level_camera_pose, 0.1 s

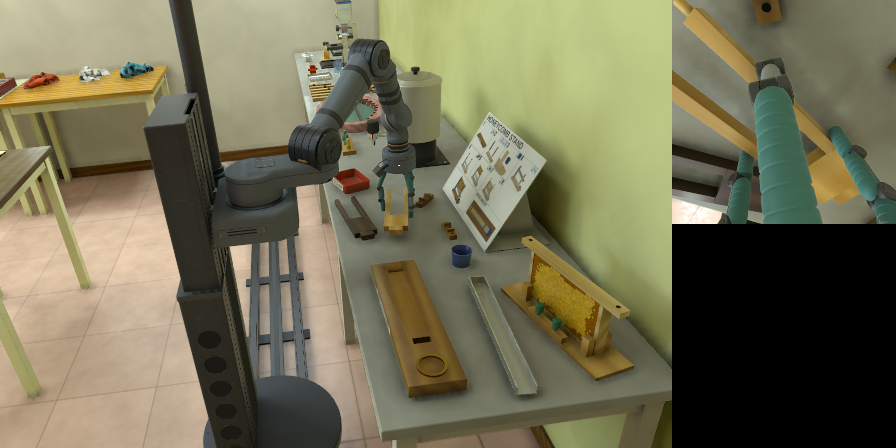R 151 823 1554, 4 100 1, 99 -4 -12, 100. Base. Camera 865, -3 49 87, 100 7 0
R538706638504600501599496488100 B500500500

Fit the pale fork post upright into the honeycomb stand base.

R541699634513599499597487478092
